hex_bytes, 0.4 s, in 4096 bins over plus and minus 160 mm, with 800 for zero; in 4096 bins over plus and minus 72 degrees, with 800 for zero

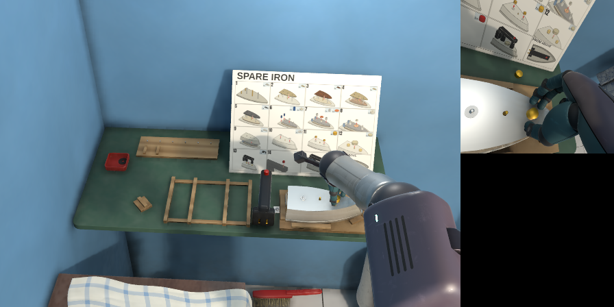R 286 1094 1030, -1 100 -1, 51 1 86, 26, tips 15 26 124, 24 68 125, 6 68 125, -10 40 66, -21 39 59. Base. Camera 2014, 0 67 74, 100 0 0

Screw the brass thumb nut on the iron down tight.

7FB8058018027F75EEC7D8038498068017D68008007BF800800800800800800800800800800
